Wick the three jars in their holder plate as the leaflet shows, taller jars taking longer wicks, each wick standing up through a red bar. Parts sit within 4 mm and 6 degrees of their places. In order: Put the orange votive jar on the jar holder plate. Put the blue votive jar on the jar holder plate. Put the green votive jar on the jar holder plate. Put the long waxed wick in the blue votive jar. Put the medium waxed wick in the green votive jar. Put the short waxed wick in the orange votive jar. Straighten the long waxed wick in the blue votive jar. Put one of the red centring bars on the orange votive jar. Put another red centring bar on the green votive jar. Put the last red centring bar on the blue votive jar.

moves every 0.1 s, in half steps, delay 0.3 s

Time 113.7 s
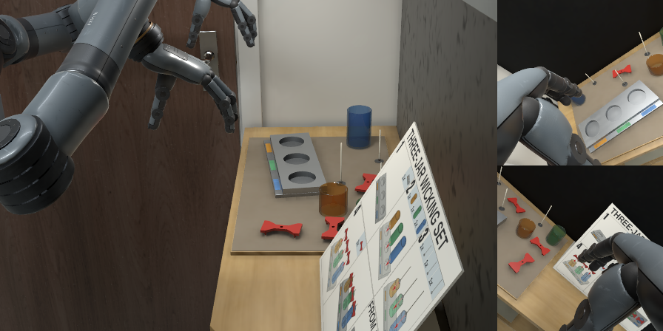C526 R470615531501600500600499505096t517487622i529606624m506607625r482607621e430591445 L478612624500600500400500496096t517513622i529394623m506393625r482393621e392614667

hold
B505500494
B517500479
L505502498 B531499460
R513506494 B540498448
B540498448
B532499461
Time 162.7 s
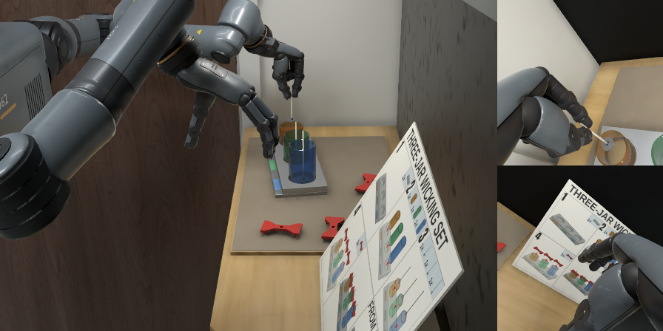C526 R486615510501600500599499488096t517487622i529606623m506607625r482607621e431591431 L512650648507600502426506433000t517461623i524447625m506456571r487460564e407618666

L499556502
L499550502
L498538499
L499524497
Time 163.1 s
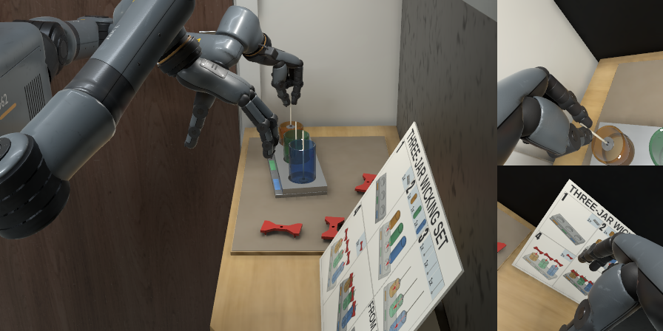C526 R486615510501600500599499488096t517487622i529606623m506607625r482607621e431591431 L512656648507600503426508433000t517461623i524447625m506456571r487460564e406620666

L500514500
L500504500
hold
hold
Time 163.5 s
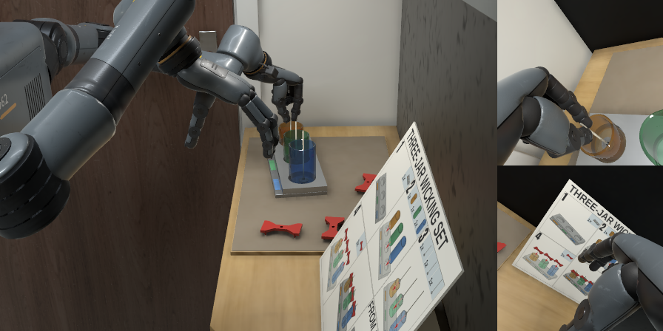C526 R486615510501600500599499488096t517487622i529606623m506607625r482607621e431591431 L512664648507600503426507433000t517461623i524447625m506456571r487460564e405623665

hold
L500502500t500499500i500502500
Lt500501500i500501500
L500502500i500499500
Lt500502500i500498500
L500502500t500502500i500497500
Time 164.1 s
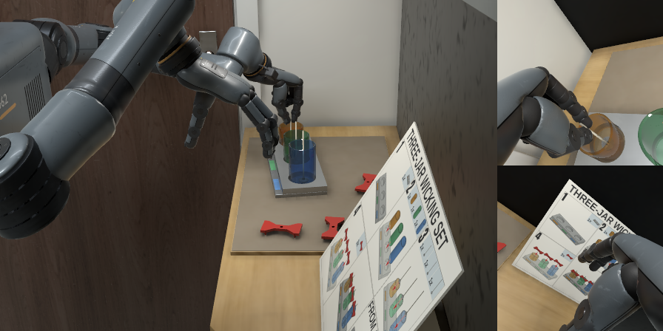C526 R486615510501600500599499488096t517487622i529606623m506607625r482607621e431591431 L512665648508600503426508433000t517461623i524447625m506456571r487460564e405624665

L501498498t500503500i500497500
L500484494t500508500i501491500m500500502r500500501e506488502
L501470485500502500500r500500502
L506458457499506502500m500500503r500500502
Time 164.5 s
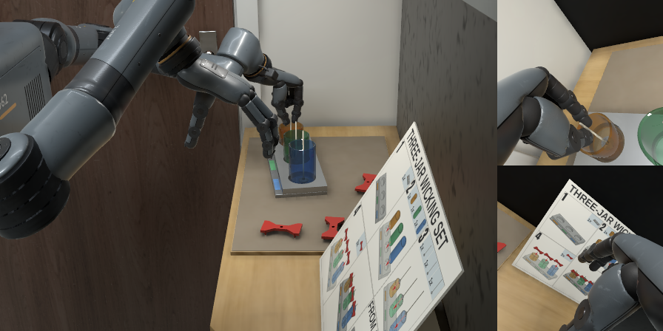C526 R486615510501600500599499488096t517487622i529606623m506607625r482607621e431591431 L512665648508600503426508433000t517463623i524445625m506456571r487460564e405624665

L508454428499508504500
L510458405498510506500r500500501
L512466395498512506500
L513472394498512506500
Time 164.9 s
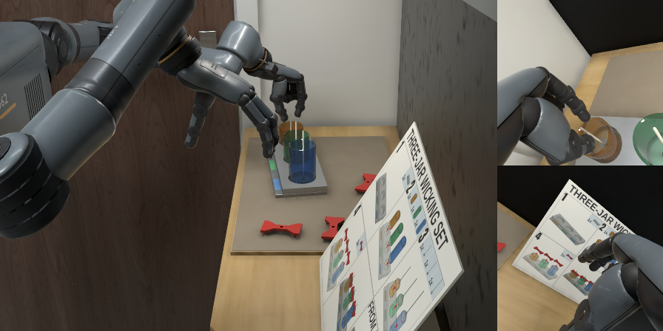C526 R485615510501600500599499488096t517487622i529606623m506607625r482607621e431591431 L512660644507600502425507434008t517471623i525437625m506456574r487460566e407622665

L512478395498512506500
L510482405498512506500
L508484422499510504500
L506488445499506504500
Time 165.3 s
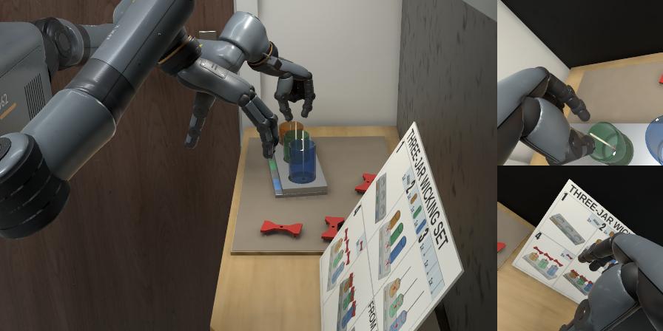C526 R486615510501600500599499488096t517487622i529606623m506607625r482607621e431591431 L515652622503600501420503440008t517471623i525436625m506456575r487460566e421623661

L504492467499504502500e525498486
L501498485
hold
hold
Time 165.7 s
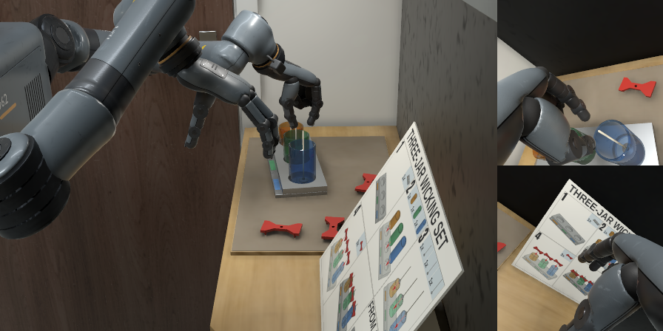C526 R486615510501600500599499488096t517487622i529606623m506607625r482607621e431591431 L516649605500600500416500446008t517471623i525436625m506456575r487460566e433626653

hold
L500506500t500498501i500503500
L500514500t501498500i500504499
L499522502t501497500m500500498r500500498
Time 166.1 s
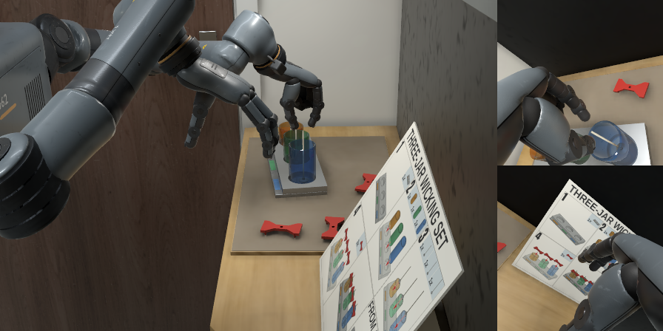C526 R486615510501600500599499488096t517487622i529606623m506607625r482607621e431591431 L516649603500600500415500447008t517471623i525436625m506456575r487460566e434626653

L499524502t500499500i500501500m500500501r500500501
L500522500i500499501m500500501r500500501
L500516500
hold
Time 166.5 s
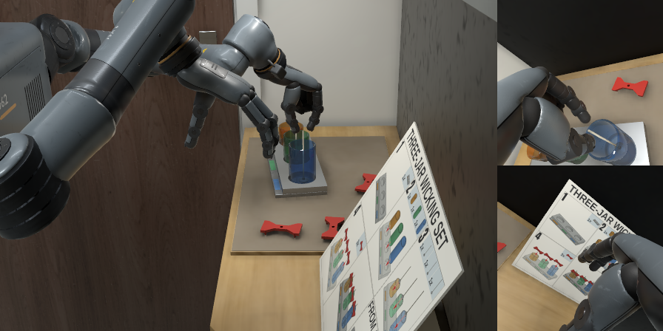C526 R486615510501600500599499488096t517487622i529606623m506607625r482607621e431591431 L517651603500600500415500447005t517469624i525440624m506456574r487460566e433627653

L498504499
hold
hold
L500500500
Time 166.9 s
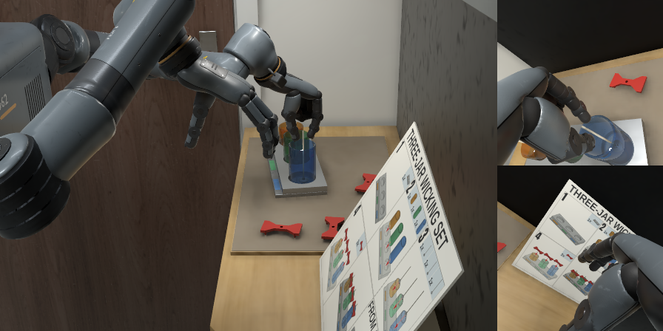C526 R486615510501600500599499488096t517487622i529606623m506607625r482607621e431591431 L517655603500600500415500447005t517469624i525439625m506456575r487460567e432628653

hold
Lt500497500i500504500
Lt500494500i499507500
L501500498
Lt500495500i499507499
Lt500495500i500505499
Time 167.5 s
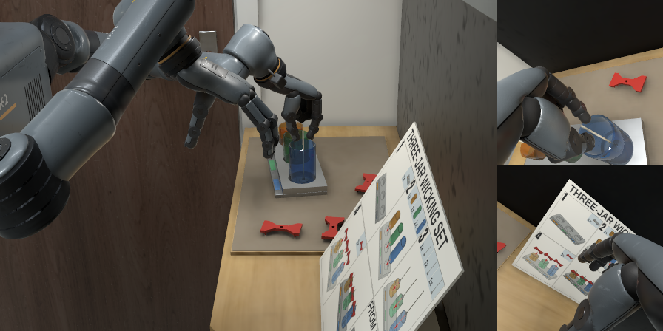C526 R486615510501600500599499488096t517487622i529606623m506607625r482607621e431591431 L516655603500600500415500447003t517468624i525441626m506456575r487460567e432628653

Lt500495500
Lt501497499i500503499m500500499
Li500504499m500500498r500500498
Lm500500497r500500497
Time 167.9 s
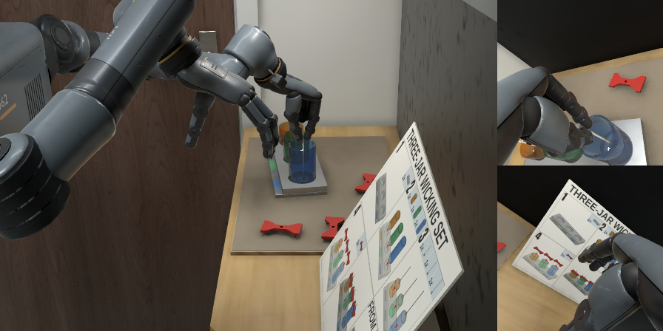C526 R486615510501600500599499488096t517487622i529606623m506607625r482607621e431591431 L517655603500600500415500447000t517462624i524447625m506456575r487460567e432628653

hold
Li500503499m500500498
L498498499
hold
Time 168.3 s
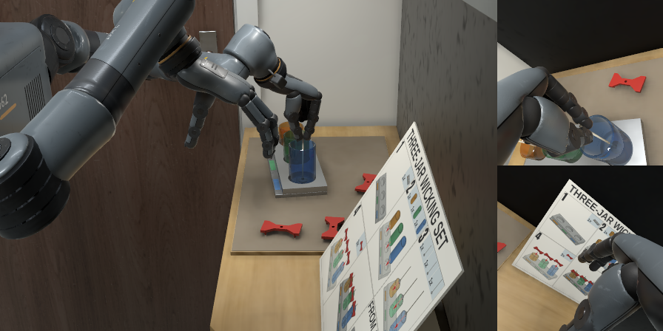C526 R486615510501600500599499488096t517487622i529606623m506607625r482607621e431591431 L517655603500600500415500447000t517462624i524448625m506456573r487460565e432628653

L500496500
L500494500
hold
hold
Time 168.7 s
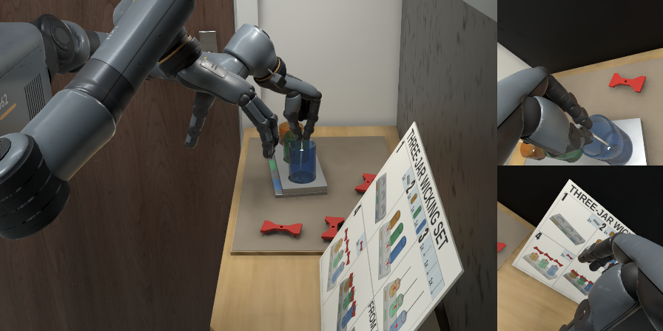C526 R486615510501600500599499488096t517487622i529606623m506607625r482607621e431591431 L516655603500600500415500447000t517462624i524448625m506456571r487460564e432628653

L500498500
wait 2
L503500499
L505500498
L506502496
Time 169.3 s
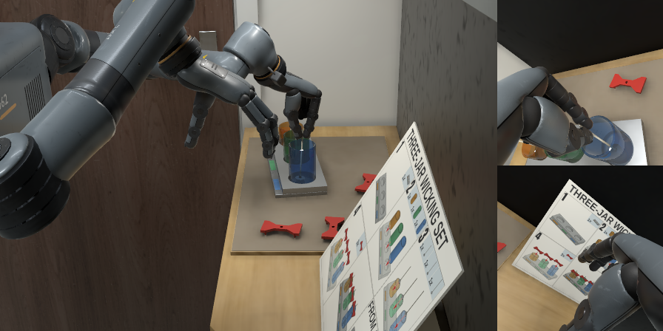C526 R486615510501600500599499488096t517487622i529606623m506607625r482607621e431591431 L516654603500600500415500447000t517462624i524448625m506456571r487460564e433628653

hold
L503504499
hold
L500504500
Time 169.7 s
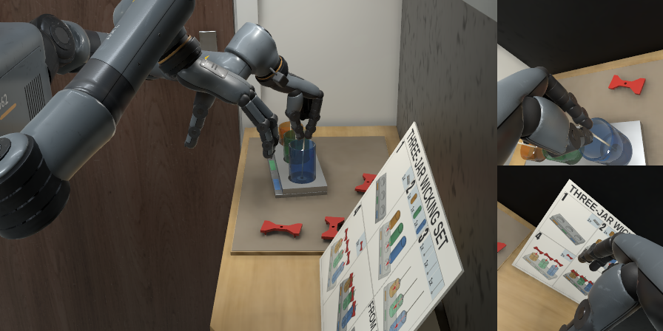C526 R486615510501600500599499488096t517487622i529606623m506607625r482607621e431591431 L517654603500600500415500447000t517462624i524448625m506456571r487460564e433628652

hold
hold
hold
L499502502t500499500i500501500
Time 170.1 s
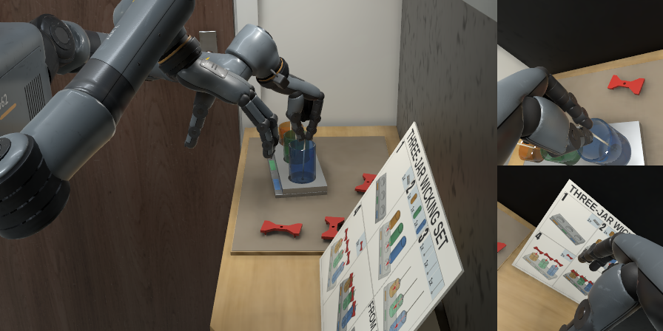C526 R486615510501600500599499488096t517487622i529606623m506607625r482607621e431591431 L518655602500600500415500447000t517462624i524448625m506456571r487460564e434628652

Lt500499500i500501500
L500502500t500501500i500499500
Lt500502500i500498500
Lt500503500i500495501
L500498500t501503500i501495500
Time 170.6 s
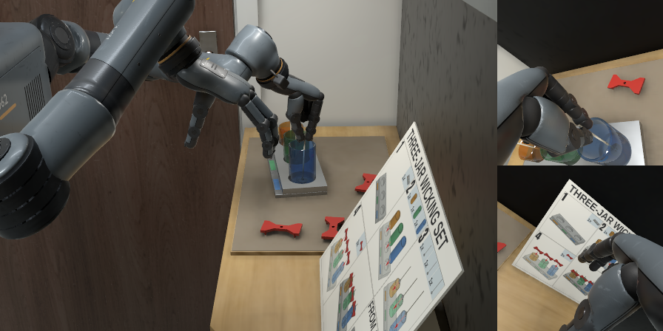C526 R486615510501600500599499488096t517487622i529606623m506607625r482607621e431591431 L518655603500600500415500447000t516462624i524448626m506456571r487460564e433628652

L500486500t501508500i502485500m500500501r500500501
L504470500500496500500t501512500i502482500m500500502r500500502
L518464498500488500500t500515500i502480500m500500503
L534472496500480500500t500517499i502483499
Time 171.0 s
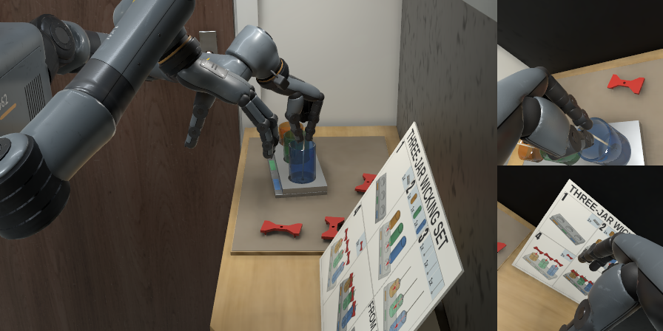C526 R486615510501600500599499488096t517487622i529606623m506607625r482607621e431591431 L518655603500600500415500447000t517466624i524448626m506456571r487460564e433628652

L548500493500472500500t500518499i502484499r500500501
L559530492500466500500t500518499i502484499m500500501
L562550494500464500500t500517500i502483500
L562560494500464500500i501488500e544512440
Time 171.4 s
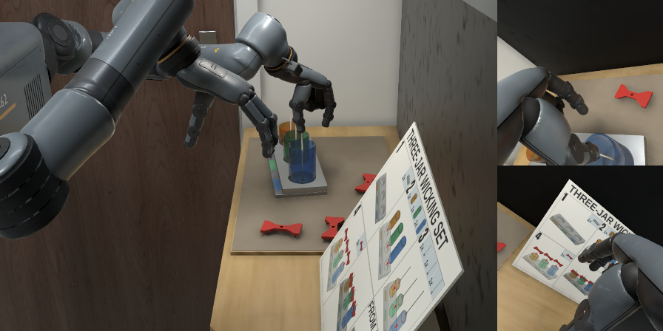C526 R485615510501600500599499488096t517487622i529606623m506607625r482607621e431591431 L523649602500600500422500438028t517485624i526424625m506456574r487460566e439627649

L560566493500464500500e543510437
L559564492501464498500i500498500
L552558494501468498500
L543546495501474498500
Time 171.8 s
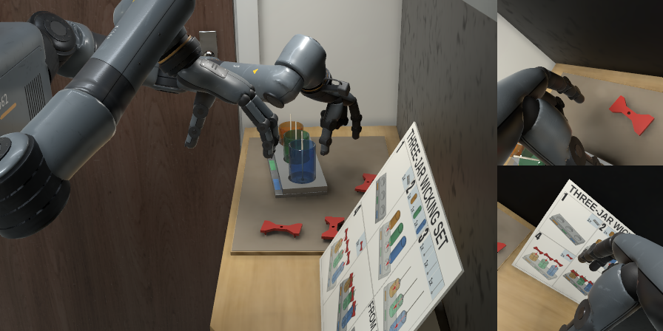C526 R486615510501600500599499488096t517487622i529606623m506607625r482607621e431591431 L536660601499600500441499419057t517504624i528405625m506456575r487460567e449630636

L529532496501482498500
L518520498501490498500
L506510500
hold
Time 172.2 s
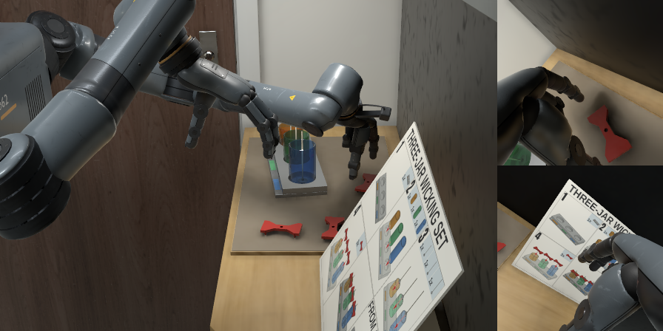C526 R486615510501600500599499488096t517487622i529606623m506607625r482607621e431591431 L546671599499600500460499408058t517504624i528403625m506456575r487460567e457632622

hold
L500500500
L500502500t500497500i500503500
L501510498t500495500i500505500
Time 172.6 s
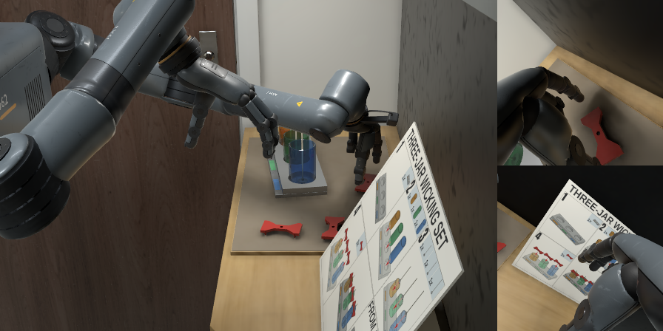C526 R486615510501600500599499488096t517487622i529606623m506607625r482607621e431591431 L548673599499600500463500407058t517504624i528403625m506456575r487460567e459632619

L503518499t500495500i500505500
L503526499t500495500i500505500
L500530500t500495500i500505500
L500524500t500495500i500505500
L500514500t500495500i500505500
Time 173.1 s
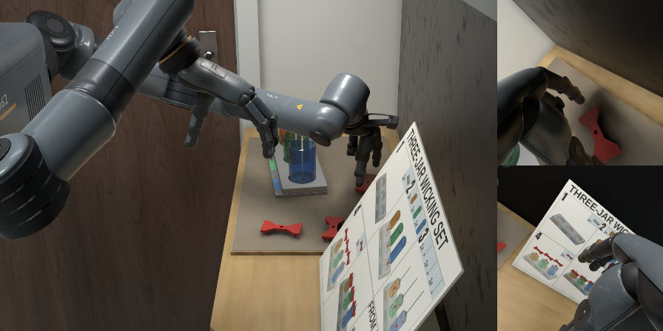C526 R486615510501600500599499488096t517487622i529606623m506607625r482607621e431591431 L548675599499600500463500407051t517500624i528408625m506456575r487460567e459632618

L498508499t500497500i500503500
Lt500493500i499506500m500500497r500500498
Li499507500r500500497
Lt500493500i499508500m500500497r500500497
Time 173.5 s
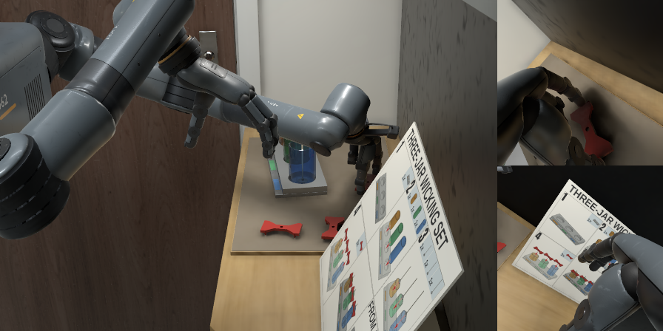C526 R485615510501600500599499488096t517487622i529606623m506607625r482607621e431591431 L548680599500600500463500407046t517496623i527412625m506456575r487460567e458634617

Lm500500497r500500497
hold
L500506500t501493501m500500497r500500497e501494503
Le504480512
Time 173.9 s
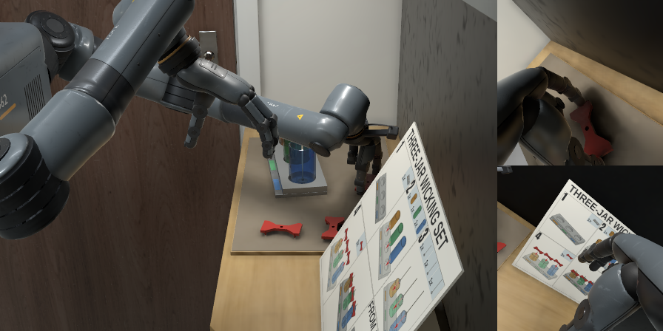C526 R485615510501600500599499488096t517487622i529606623m506607625r482607621e431591431 L548680599500600500463500407045t517496623i527412625m506456572r487460564e458634617

L500504500500500500500m500500497r500499497e508468518
Le511460521
Le512456519
Lm500499498r500499499e511454515
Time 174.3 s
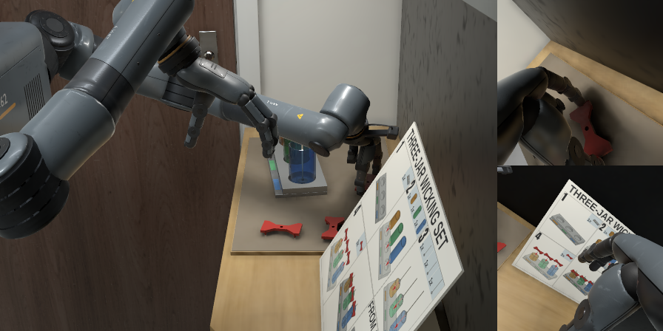C526 R485615510501600500599499488096t517487622i529606623m506607625r482607621e431591431 L548680599500600500463500407045t517496623i527412625m506456568r487460561e459632619

Le511454511
hold
hold
hold
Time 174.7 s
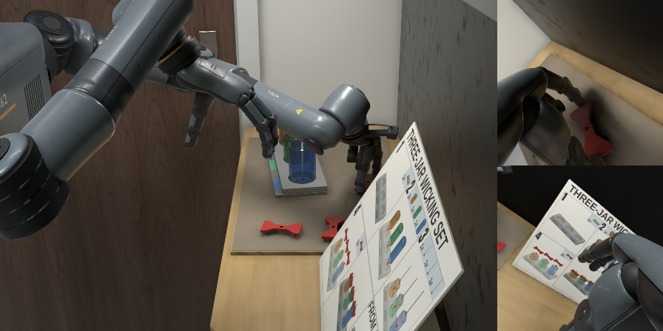C526 R485615510501600500599499488096t517487622i529606623m506607625r482607621e431591431 L548680599500600500463500407045t516496624i527412625m506456566r487459558e461623622

L495494507499498502500
L487480517500496500500
L471464536500490500500e483478545
L455450556500486500500t500494500i500505500e475470561
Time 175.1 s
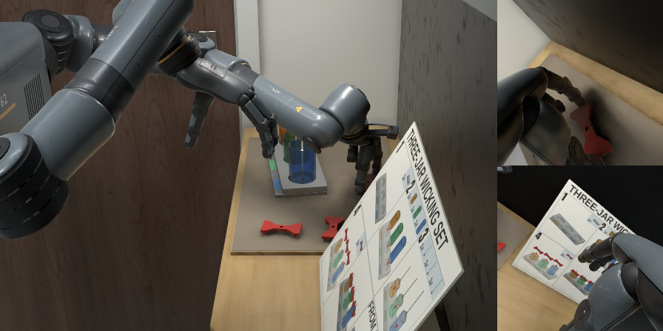C526 R485615510501600500599499488096t517487622i529606623m506607625r482607621e431591431 L548680599500600500463500407046t516496624i527412625m506455565r487458558e462620623

L447442567500482500500t500495499i500504500
L443444570499482502500t499503499i500502500m500501510r500502509
L463464546499488502500t499500500i499505500
Lt500497500
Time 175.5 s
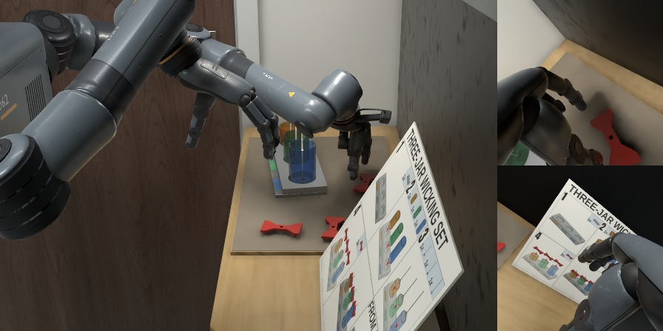C526 R486615510501600500599500488096t517487622i529606623m506607625r482607621e431591431 L543673606500600500470500405035t517489624i527420625m506455565r487458558e458616632

Lt500495500i500505500
L501500498500500500500t500495500i500505500
Lt500495500i500504500
Li500505500
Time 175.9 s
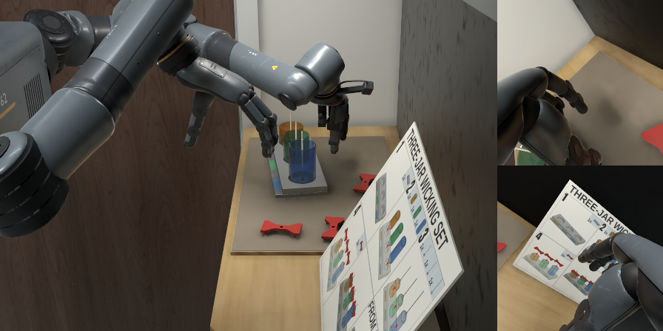C526 R485615510501600500599499488096t517487622i529606623m506607625r482607621e431591431 L535665616500600499478499402030t517487624i526425625m506456574r487460566e453612641

Lt500496500i500504500
Lt500496500i500505500
Lt500496500i500505500
Lt500496500i500505500
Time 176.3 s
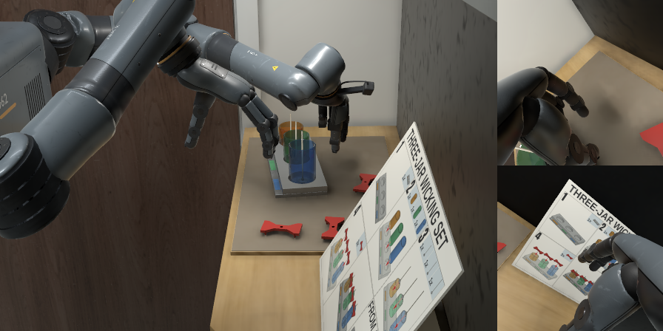C526 R486615510501600500599499488096t517487622i529606623m506607625r482607621e431591431 L535665616500600499478499402021t517481624i526431625m506456575r487460567e452612641

Lt500495500i500505500
Lt500495500i500505500
L500500500t500495500i500505500
Lt500495500i500505500
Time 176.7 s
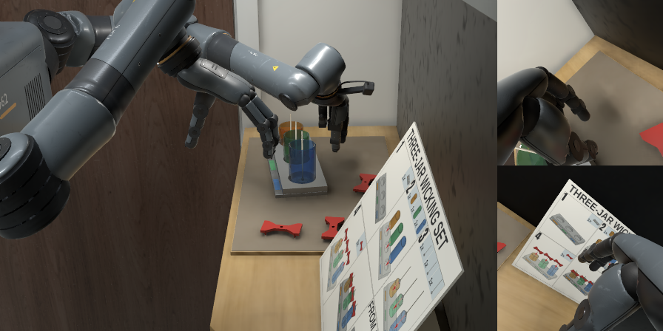C526 R486615510501600500599499488096t517487622i529606623m506607625r482607621e431591431 L535665616500600499478499402014t517477624i525437625m506456575r487460567e452612641

Lt500495500i500505500
Lt500495500i500505500
Lt500495500i500505500
Lt500498500i500501500
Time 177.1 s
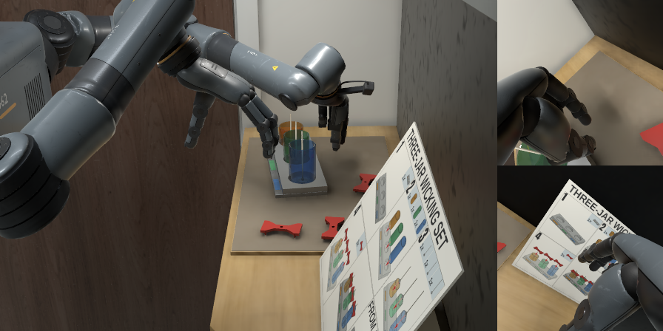C526 R486615510501600500599499488096t517487622i529606623m506607625r482607621e431591431 L535665616500600499478499402005t517471624i524443625m506456575r487460567e453612641

L505504491500502500500t499506500i501487500
L513508482500504500500t500512500i502483500
L527516463500506500500t500516500i502479499
L538524446502510501500t500517500i502481499
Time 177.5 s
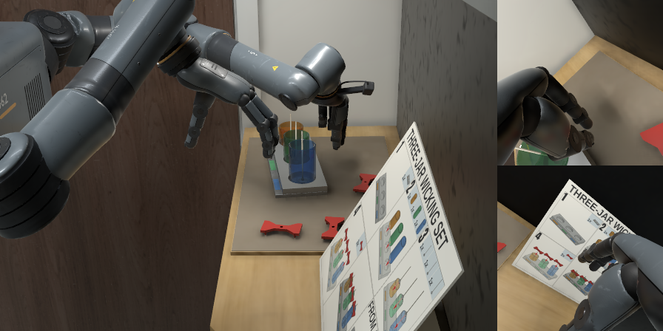C526 R486615510501600500599499488096t517487622i529606623m506607625r482607621e431591431 L535665616500600499478499402000t517465624i524447626m506456575r487460567e453612641

L542526441502512501500t500518500i502482500
L538524446500510500500t500518500i502483500
L528518459501508498500t500514500i501487500
L516510476
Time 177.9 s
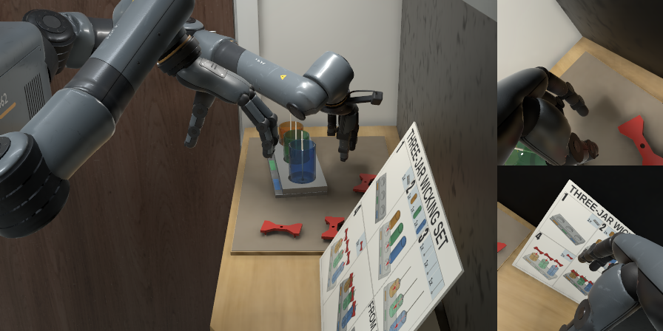C526 R486615510501600500599499488096t517487622i529606623m506607625r482607621e431591431 L540669609500600500473500404024t517482624i526425625m506456575r487460567e457615634

L506504489
hold
hold
L500508500
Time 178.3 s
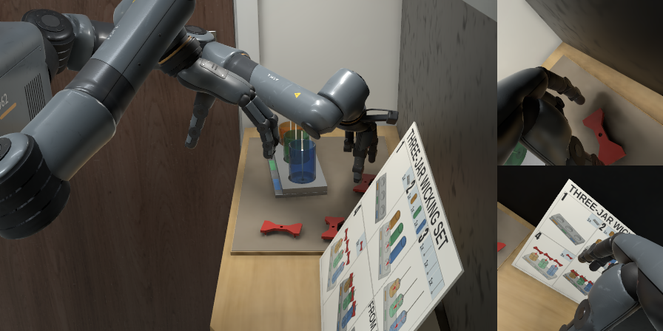C526 R486615510501600500599499488096t517487622i529606623m506607625r482607621e431591431 L547673600500600501468500405052t517500624i528407625m506456575r487460567e462617625

L500518500
L500526500
L500528500
L500524500
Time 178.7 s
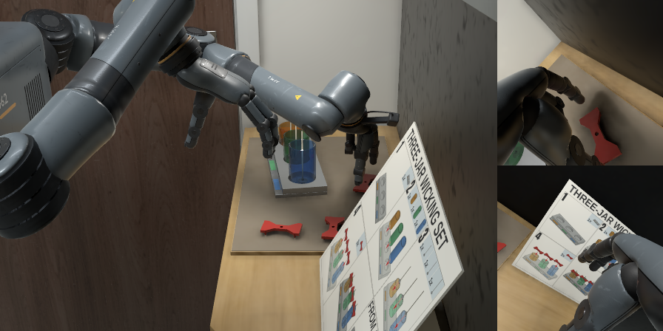C526 R486615510501600500599499488096t517487622i529606623m506607625r482607621e431591431 L547674599500600500468500405053t517501624i528407625m506456575r487460567e462617624

L498520499
L497512501
L499506502
hold
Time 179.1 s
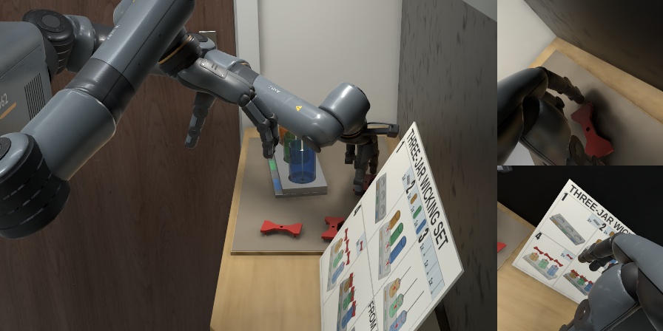C526 R486615510501600500599499488096t517487622i529606623m506607625r482607621e431591431 L547680599500600500468500405053t517501624i528407625m506456575r487460567e462620623

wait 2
Lt500497500i500504500
hold
Lt500497500i500504500
Lt500497500i500504500
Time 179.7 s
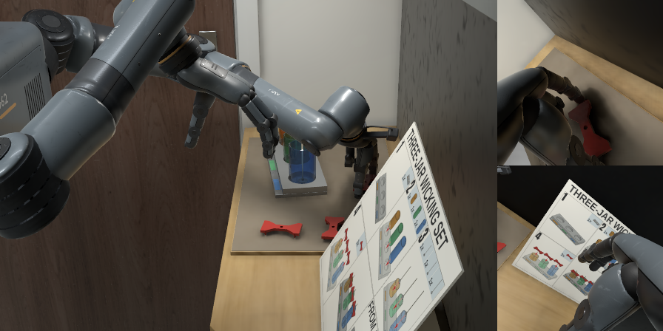C526 R486615510501600500599499488096t517487622i529606623m506607625r482607621e431591431 L547681599500600500468500405053t517501624i528407625m506456575r487460567e461621623

Lt500497500
Lt500501500i500501500
Lt500496500i500504500m500500498r500500498
Lt500494500i499505500m500500497r500500497
L497492501i500506500m500500497r500500497
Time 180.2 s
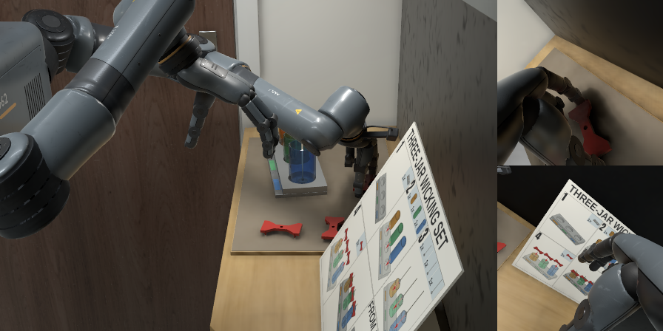C526 R486615510501600500599499488096t517487622i529606623m506607625r482607621e431591431 L547681599500600500468500405048t517498624i527412625m506456575r487460567e461621623

L495480507t501494500i500506500m500500497r500500497e499484513
L484462520500496500500t501494500i499507500m500500497r500500497
L470446540500490500500t501493500m500500497r500500497
L456438558498486499500m500500497r500500497
L448438570499484502500
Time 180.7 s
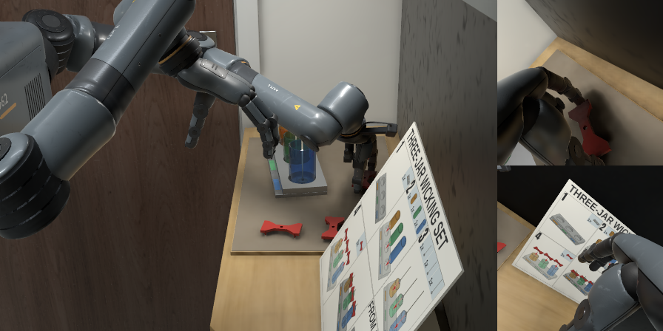C526 R486615510501600500599499488096t517487622i529606623m506607625r482607621e431591431 L546678600500600500468500405046t516497624i527412625m506456571r487460563e461619624

L444442575499482502500m500500497r500499498
L441446576499480502500
L440448578499480502500e451460561
L440450580499480502500
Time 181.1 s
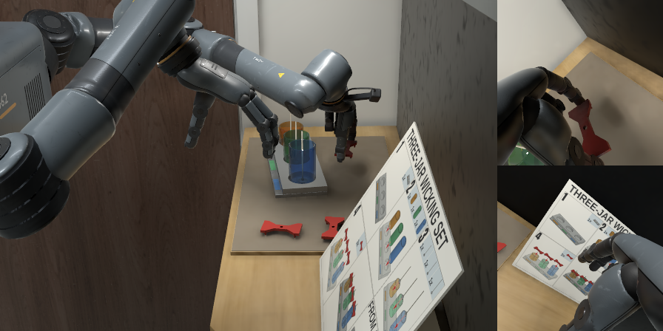C526 R486615510501600500599499488096t517487622i529606623m506607625r482607621e431591431 L537665613500600500478500402046t516497623i527413625m506456567r487460559e456614637

L439456582499480502500
L436464583501480503500
L440480578501482503500
L451500567500484500500
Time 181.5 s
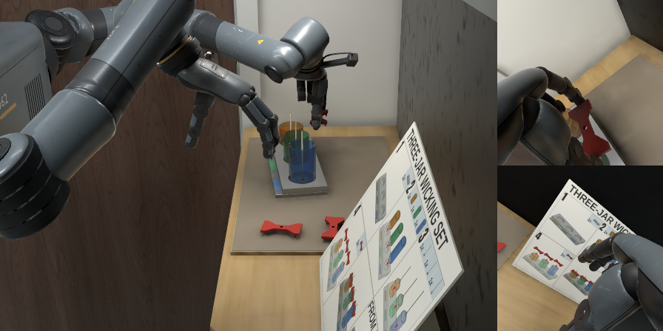C526 R486615510501600500599499488096t517487622i529606623m506607625r482607621e431591431 L524654630501600499493499400046t516496623i527413625m506456565r487459558e445606650

L466514545500488500500
L483522523
L495518507
L499508502
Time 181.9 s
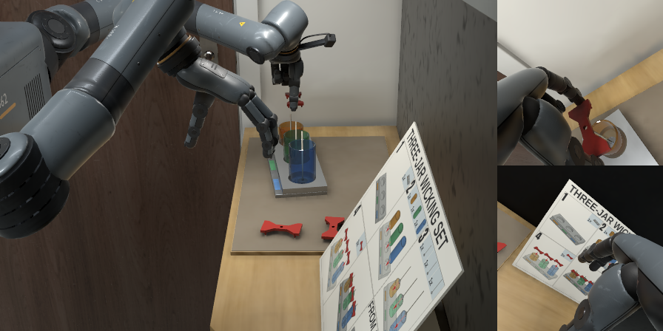C526 R485615510501600500599499488096t517487622i529606623m506607625r482607621e431591431 L512652645501600500505500400046t516496623i527413625m506456565r487459558e432599659

hold
hold
hold
hold
